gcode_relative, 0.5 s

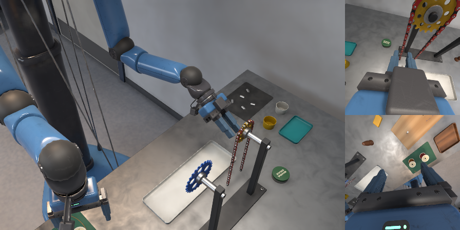R 678 -215 296, 2 0 -100, -38 -92 -1, 94. L 648 323 186, 86 9 -50, 11 -99 0, 23. Camera 1093 -289 1032, -54 43 -73, 63 78 0

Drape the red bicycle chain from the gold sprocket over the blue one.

T1 G91 G1 X0.0 Y0.1 Z0.0
T2 G91 G1 X51.9 Y3.9 Z-40.1 A0.0 B0.0 C0.3 S22.9
